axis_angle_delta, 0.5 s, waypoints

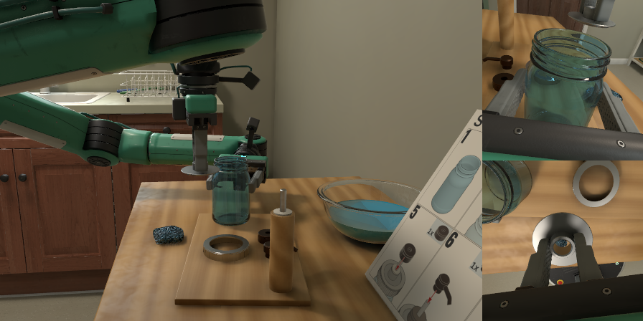R 541 -79 155, 0 -1 -100, -23 -97 1, 26. L 626 -19 86, -61 -79 -10, -79 61 0, 76. Base. Camera 295 -799 343, 40 89 -24, 91 -41 1

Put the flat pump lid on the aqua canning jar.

right position: 4.0 5.9 3.2; rotation: 0.01 -0.02 1.00 15.6; gripper: 0.0
left position: 0.0 0.0 -0.1; rotation: 0.34 -0.94 0.04 0.4; gripper: 6.6
base: 0.0 0.0 0.0
